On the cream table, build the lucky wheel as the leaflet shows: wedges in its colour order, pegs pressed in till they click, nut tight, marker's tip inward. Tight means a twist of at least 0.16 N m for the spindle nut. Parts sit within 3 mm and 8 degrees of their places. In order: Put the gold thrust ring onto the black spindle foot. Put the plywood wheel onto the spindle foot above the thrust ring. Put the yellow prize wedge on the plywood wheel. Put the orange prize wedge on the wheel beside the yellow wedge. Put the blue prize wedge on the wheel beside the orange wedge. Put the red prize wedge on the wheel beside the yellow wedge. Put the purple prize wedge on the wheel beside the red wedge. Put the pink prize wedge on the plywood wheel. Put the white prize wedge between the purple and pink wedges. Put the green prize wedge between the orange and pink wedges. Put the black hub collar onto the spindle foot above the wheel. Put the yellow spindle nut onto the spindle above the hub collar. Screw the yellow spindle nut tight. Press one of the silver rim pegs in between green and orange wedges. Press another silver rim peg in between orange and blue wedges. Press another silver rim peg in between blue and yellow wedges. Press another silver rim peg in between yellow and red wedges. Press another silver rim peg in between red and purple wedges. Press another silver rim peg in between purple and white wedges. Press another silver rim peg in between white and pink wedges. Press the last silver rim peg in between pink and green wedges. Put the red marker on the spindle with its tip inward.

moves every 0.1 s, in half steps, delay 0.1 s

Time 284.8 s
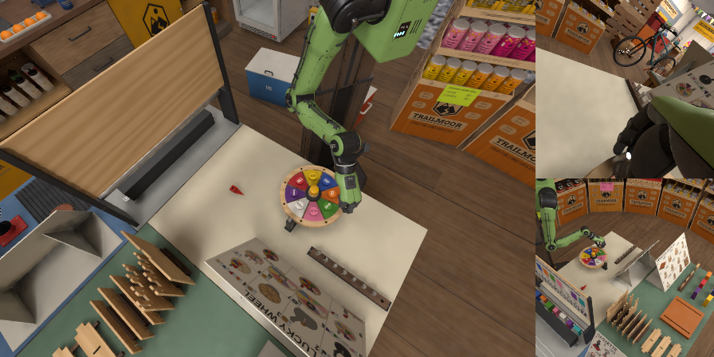C562 R551695324493599491522493403007t515535623i524556625m505559625r490543556e517664416

R500476500t500487500i500513500m501513500r500499505
R503466484498502499500r500499505
R510466456498504499500t500495501i500505500m500504500r500499505
R517478428498504499500r500499505
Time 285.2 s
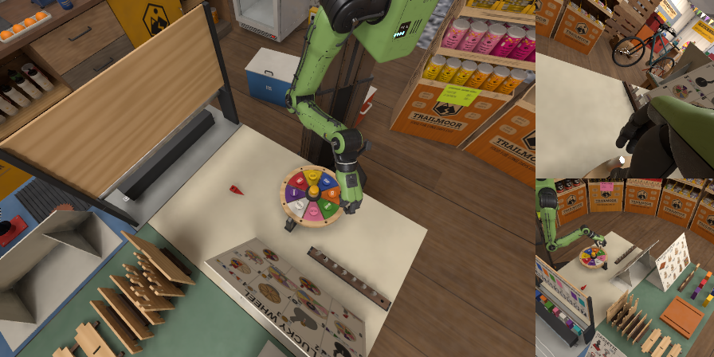C562 R551691323492599491522493403029t515525624i524568625m506570625r490541561e517665414

R519496409m500499500
R521508401500502500500
R521510401
R521510401
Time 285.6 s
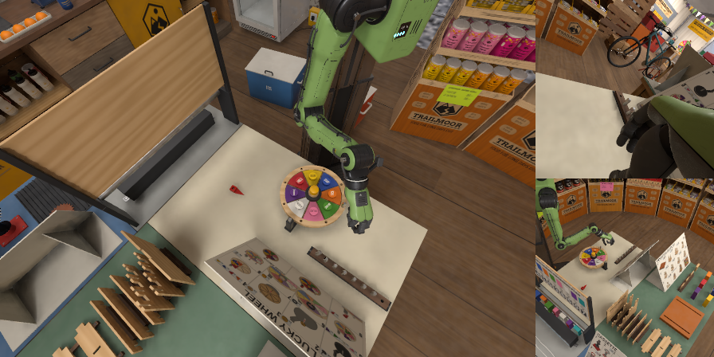C562 R556690302492599491519492402031t515524625i524569625m506570625r490540566e527665392

R520512399
R522514400
R521514401
R520512403
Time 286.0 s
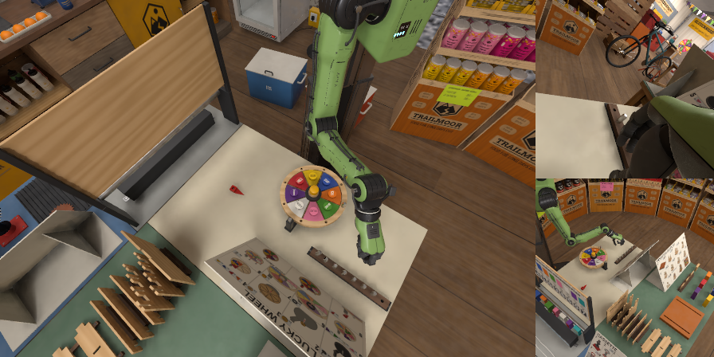C562 R559692283492599491519492402030t515524625i524569625m506570625r490541566e533661378

R519512405
R516510417498498499500
R514508435
R509506453
